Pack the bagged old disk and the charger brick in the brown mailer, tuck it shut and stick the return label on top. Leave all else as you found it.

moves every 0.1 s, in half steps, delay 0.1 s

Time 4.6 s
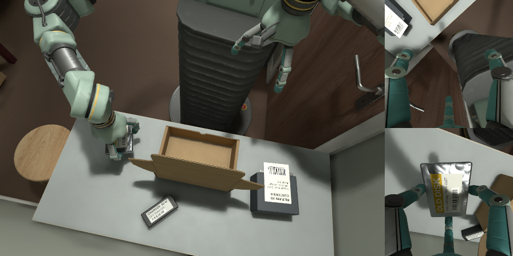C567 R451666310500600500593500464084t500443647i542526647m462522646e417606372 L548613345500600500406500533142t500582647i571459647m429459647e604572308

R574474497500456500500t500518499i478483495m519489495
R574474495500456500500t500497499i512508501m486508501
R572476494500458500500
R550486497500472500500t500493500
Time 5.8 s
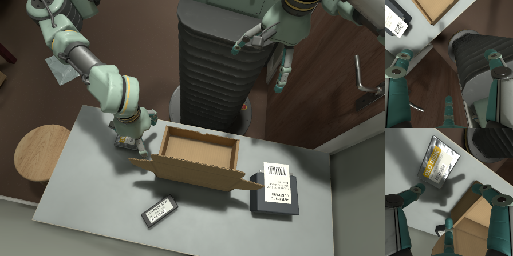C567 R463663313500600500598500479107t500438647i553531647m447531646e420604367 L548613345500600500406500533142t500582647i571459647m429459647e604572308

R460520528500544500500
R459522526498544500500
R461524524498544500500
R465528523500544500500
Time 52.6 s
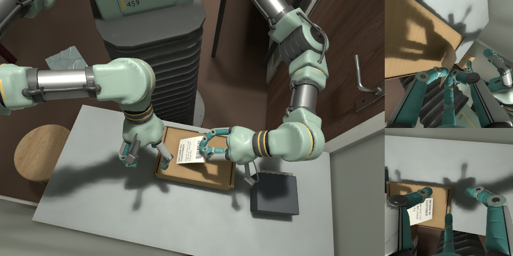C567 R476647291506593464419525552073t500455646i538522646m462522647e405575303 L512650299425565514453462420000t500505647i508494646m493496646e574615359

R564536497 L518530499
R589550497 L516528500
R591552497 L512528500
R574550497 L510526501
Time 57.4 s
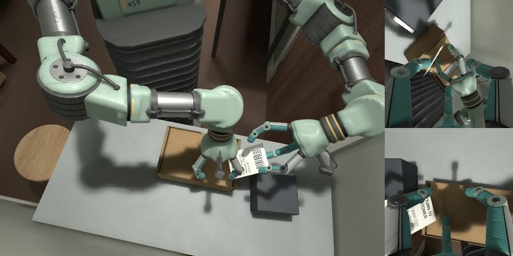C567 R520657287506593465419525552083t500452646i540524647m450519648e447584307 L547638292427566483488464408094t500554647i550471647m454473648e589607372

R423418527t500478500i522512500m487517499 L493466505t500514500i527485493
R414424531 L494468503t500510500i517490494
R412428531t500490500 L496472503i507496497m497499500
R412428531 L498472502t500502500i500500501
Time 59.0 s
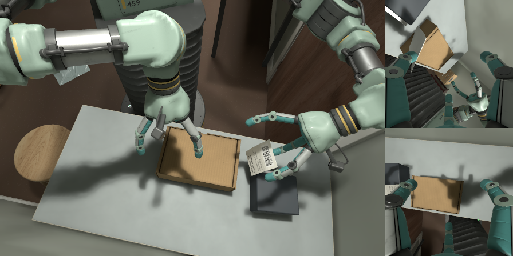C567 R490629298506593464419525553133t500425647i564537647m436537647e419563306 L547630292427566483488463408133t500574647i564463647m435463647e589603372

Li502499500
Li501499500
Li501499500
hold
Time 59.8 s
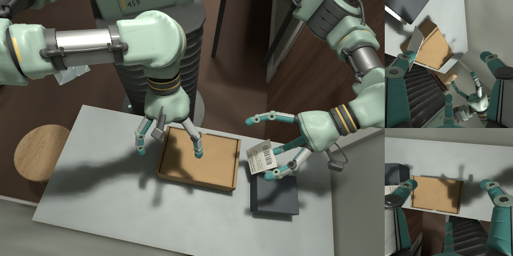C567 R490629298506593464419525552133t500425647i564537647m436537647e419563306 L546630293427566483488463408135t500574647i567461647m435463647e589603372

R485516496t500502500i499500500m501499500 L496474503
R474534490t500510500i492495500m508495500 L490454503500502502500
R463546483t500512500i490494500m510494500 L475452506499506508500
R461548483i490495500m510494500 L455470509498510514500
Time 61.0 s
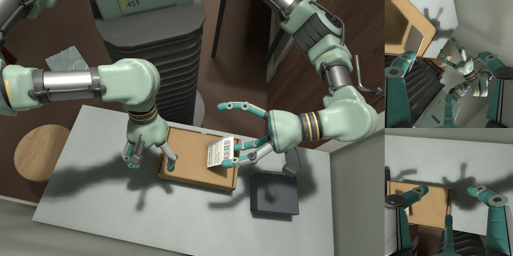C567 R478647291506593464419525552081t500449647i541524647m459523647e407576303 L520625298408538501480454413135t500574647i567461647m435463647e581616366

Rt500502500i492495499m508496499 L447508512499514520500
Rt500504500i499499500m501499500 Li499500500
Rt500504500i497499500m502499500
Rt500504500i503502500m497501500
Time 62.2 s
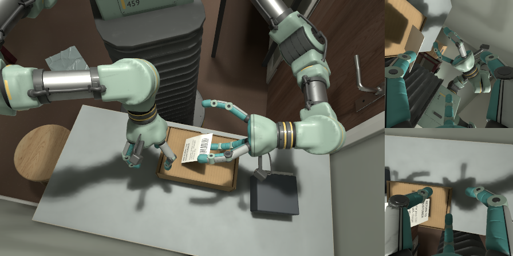C567 R478647291506593464419525553073t500455647i539522646m462522647e407576303 L512627299404528508479452415135t500574647i567462646m435463647e577621364

hold
hold
hold
Li500501500
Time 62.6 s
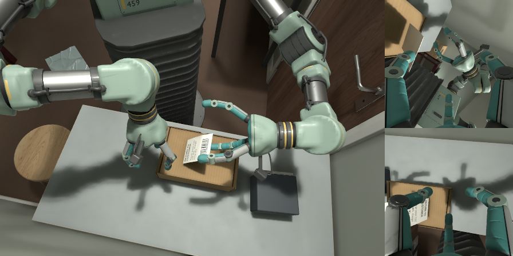C567 R478647291506593464419525552073t500455647i539522646m462522647e407576303 L512627299404528508479452415135t500574647i567461646m435463647e577621364

hold
L496502503
L494516503
R506502501 L496530503
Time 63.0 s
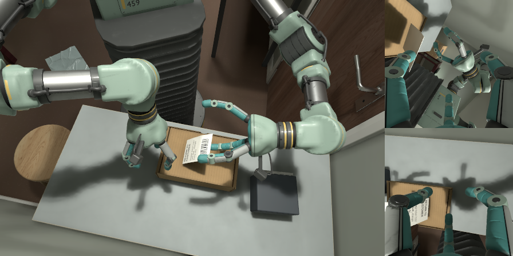C567 R478647291506593464419525552073t500455647i539522646m462522647e407576303 L512627299404528508479451415135t500574647i567462646m435463647e577621364

R532516499 L506536501i499500501
R558530498 L516536500
R574540497 L522534499
R579540499 L520534501i499500500
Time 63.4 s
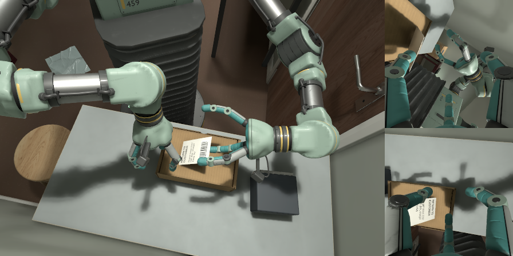C567 R483650291506593464419525553073t500456647i539522646m462522647e412578302 L513633299404528508479451415135t500574647i567462647m435463647e576623364

R577540499 L516534500
R566538498 L510532501
R544538500 L506530501
R522538501 L503526504i501499499
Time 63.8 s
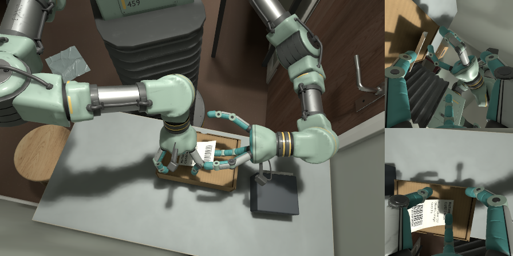C567 R497658290506593464419525553073t500456647i539522646m462522647e426584302 L517640298404528508479451415134t500574647i566462647m435463647e575624364

R506538501 L501516504
R500534502
hold
Rm496502502
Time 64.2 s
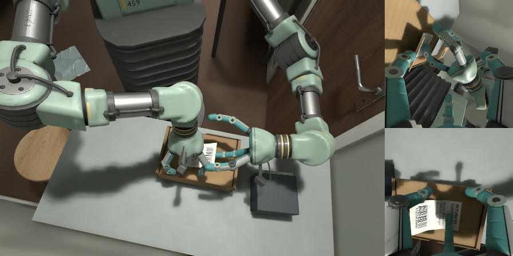C567 R500664290506593465419525552071t500456647i539522646m465521645e430588302 L517643298404528508479451415135t500574647i567462646m435463647e575625365

R495514495m493503503
Rm492504504
Rm491504504
R495514497496502501500m489505504
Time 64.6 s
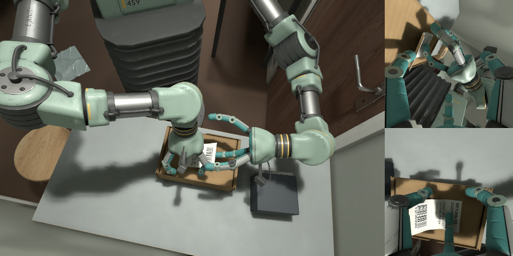C567 R501664291506594466419525553069t500456647i539522646m467520644e430589302 L517643298404528508479451415135t500574647i567462646m435463647e574625364

Rm488505504
R495514497m487506505 L498498498
Rm485506505 Li499498501
Rm484507505
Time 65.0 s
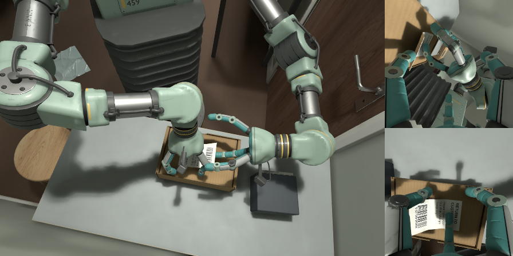C567 R501664291506594465419525553069t500456647i539522646m467520644e430589302 L517643298404528508479451415135t500574647i567462646m435463647e574625364

Rm483507504
Rm482507504
Rm481508503
Rm480508503
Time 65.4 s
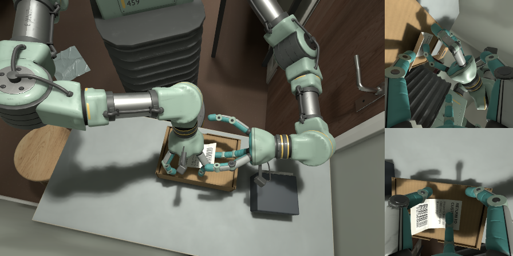C567 R501664291506594466419525553069t500456647i539522646m467520646e430589302 L517643298404528508479451415135t500574647i567460647m435463647e574625364

Rm479508503 L502500500i500500499
Rm478509503 L508502499
Rm477509503 L514504498
Rm476509502 L516504498i500501500
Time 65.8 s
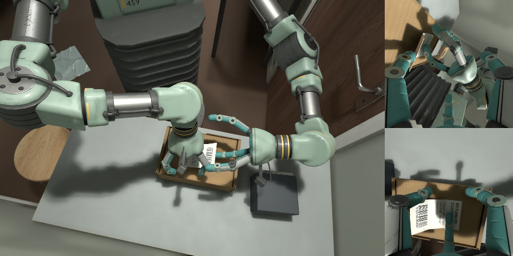C567 R501663290506594466419525553070t500456647i539522646m466521646e430589302 L518644298404528508479451415135t500574647i566461647m435463647e574625364

Rm475510502 L518504497i499501500
L518504497i498502500
Rm474510501 L516504498
Rm473510501 L516504498
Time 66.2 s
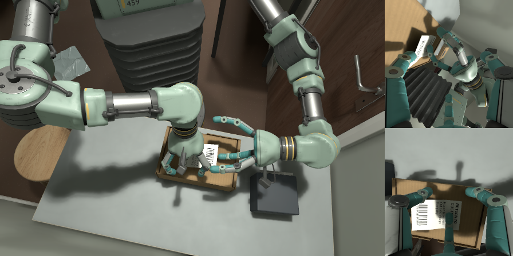C567 R500663290506594465419525553070t500456647i539522646m465521646e430588302 L521645297404528508479451415134t500574647i565462646m435463647e574624363

Rm473511501 L512502498
R496520501m472511501 L506500501
Rm472511500
Rm471511500
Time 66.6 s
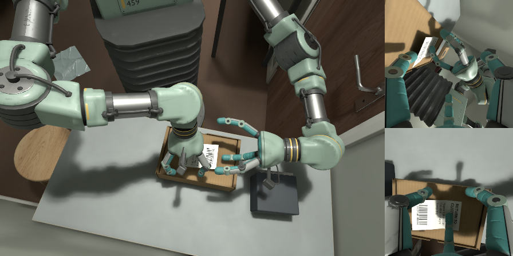C567 R500663290506594465419525553071t500456647i539522646m464521646e430588302 L523646297404528508479451415133t500574647i564463646m435463647e573623362

hold
Rm471511500
hold
Rm471511500
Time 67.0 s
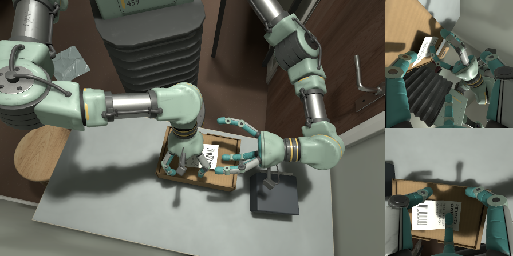C567 R500663290506594465419525553072t500456647i539522646m463521646e430588302 L523646297404528508479451415133t500574647i564463646m435463647e574623362

L500500502
hold
Rm470512499
hold
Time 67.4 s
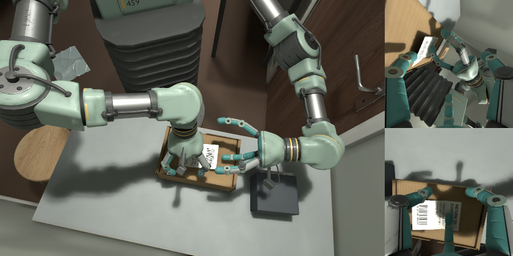C567 R500663290506594465419525553072t500456647i539522646m463522646e430588302 L524646297404528508479451415133t500574647i564463646m435463647e574623362

hold
R498514502 L524482499499492490500
R505506503 L550468497497484478500
R522506501m471511499 L570454494496478470500
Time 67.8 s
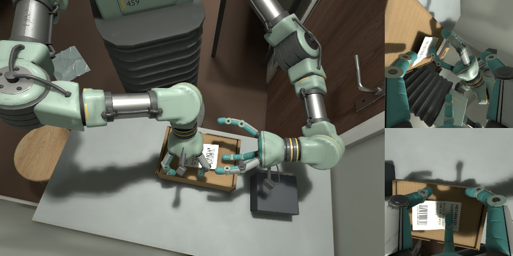C567 R500663289506594465419525553073t500456647i539522646m461522646e430588302 L526645296405531506479452415133t500574647i564463646m435463647e577621364

R545506502 L572454496498478470500
R556510498m476508499 L572454496498478472500
R562512495m479505499 L568458494498480472500
R562514493m482501500 L546472495499486480500
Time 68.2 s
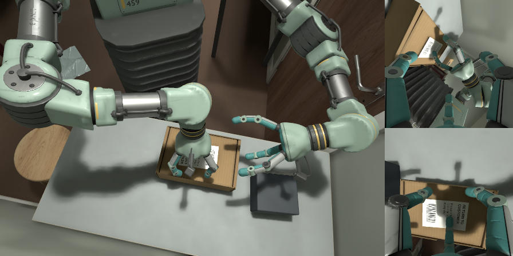C567 R506662289506594466419524553080t500456647i539522646m454530646e435588303 L537638295411546494482454413133t500574647i564463646m435463647e584615369

R564514493m485498501
R561514491m488495501 L504496499500498498500
R557514492m491492501
R540514494m494490501
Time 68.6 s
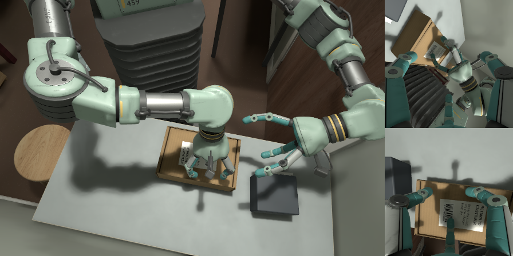C567 R517662288505594467418523553083t500456647i539522646m451533647e446589306 L544635294416554488483455412133t500574647i565463646m435463647e587610371

R522514497m496488501
Rm497487501
Rm497486501
Rm498484501
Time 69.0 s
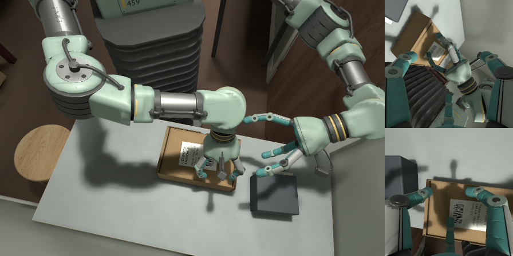C567 R522662288505594467418523553080t500456647i539522646m454531647e451590308 L544635294416553488484454412133t500574647i565463646m435463647e587611371

Rm500484501 L498500500
Rm501490501
Rm502495501
L494498501
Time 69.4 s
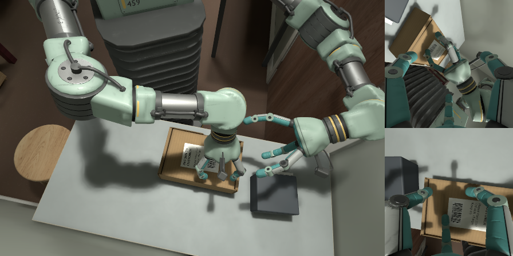C567 R523663287506594466419524553075t500456647i539522646m455516647e451591308 L544635294416553488484455412133t500574647i565463646m435463647e587611371

Rm501499500 L494498501
Rm501502500
Rm501504500
Rm502505501
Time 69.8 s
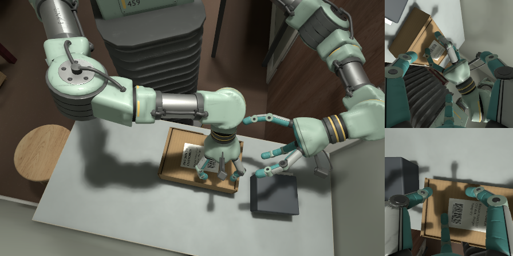C567 R523663287506593465419525553073t500456647i539522646m457513646e451591308 L544635294416553488484455412133t500574647i565463646m435463647e587611371

Rm502506501
R492484499m503507501
R490452499m503508501
R477424505t500492500i507504500m495511500
R458412516t500484500i514508500m487512499
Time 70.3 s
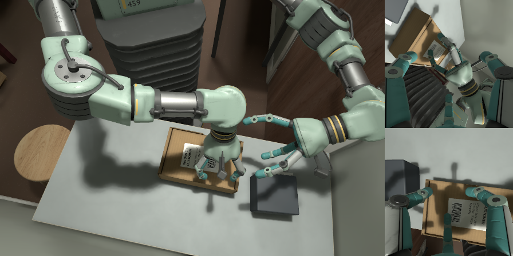C567 R522659287506593464419525553073t500455647i539523646m460520647e450589308 L544635294416553488484455412133t500574647i565463646m435463647e587611371

R435418526t500478500i520511500m480513499
R421422530t500479500i520511500m480512500
R414424531t500486500
R410426531t500492499
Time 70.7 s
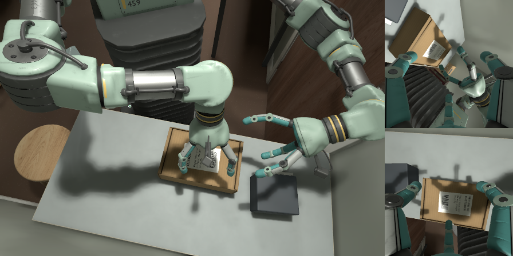C567 R509643291506593464419526553128t500428647i562536647m437536647e437574305 L544635294416553488484455412133t500574647i565463646m435463647e587611371

R410428531
R412428533
R427440527
R458464516
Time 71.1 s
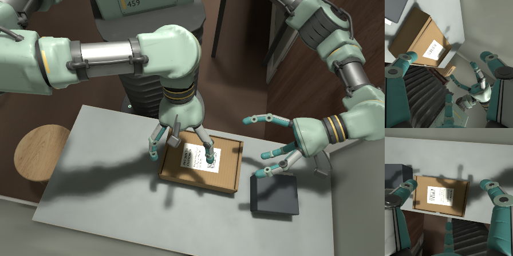C567 R495632296506593463419526553133t500426646i564537647m435538647e425567305 L544635294416553488484455412133t500574647i565463646m435463647e587611371

hold
hold
hold
R498498502
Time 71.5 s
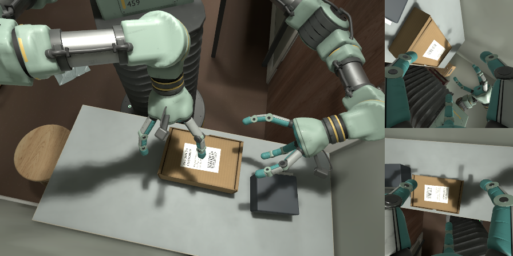C567 R492629297506593464419526553133t500425646i564537647m435538647e420564306 L544635294416553488484455412133t500574647i565463646m435463647e587611371

hold
hold
hold
hold
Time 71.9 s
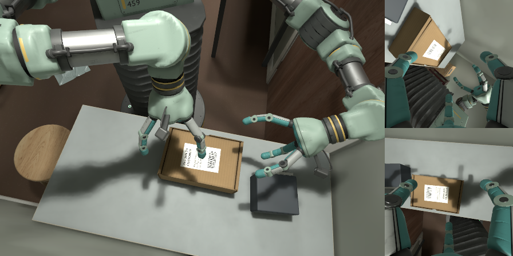C567 R492629298506593464419525553133t500425646i564537647m435538647e420563306 L544635294416553488484455412133t500574647i565463646m435463647e587611371

hold
hold
hold
hold
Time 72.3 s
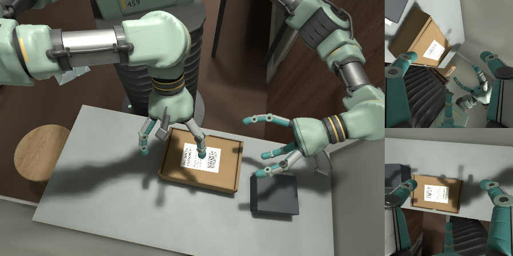C567 R492629297506593464419525553133t500425646i564537647m435538647e420563306 L544635294416553488484455412133t500574647i565463646m435463647e587611371

hold
hold
hold
hold
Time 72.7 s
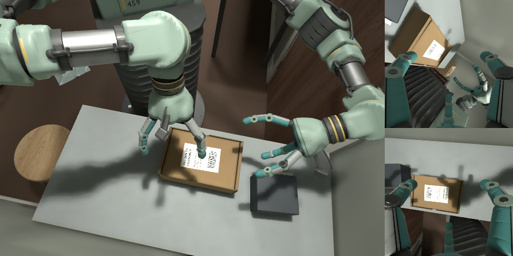C567 R492629297506593464419525553133t500425646i564537647m435538647e420563306 L544635294416553488484455412133t500574647i565463646m435463647e587611371

done
